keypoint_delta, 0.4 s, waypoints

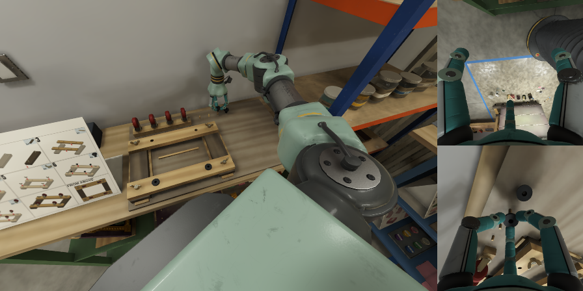R -4 540 674, 0 100 0, 32 0 -95, 20, tips 0 -18 145, 18 9 146, -14 8 145. L -509 321 -105, 0 100 0, 74 0 68, 142, tips 0 82 147, 71 -41 147, -71 -41 147. Base. Head -42 52. Camera 603, 0 79 61, 100 0 0

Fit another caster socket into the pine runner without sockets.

R476471482504499485495499513t500513494i479487487m517494491 L500500500500500500500500500 B500500500
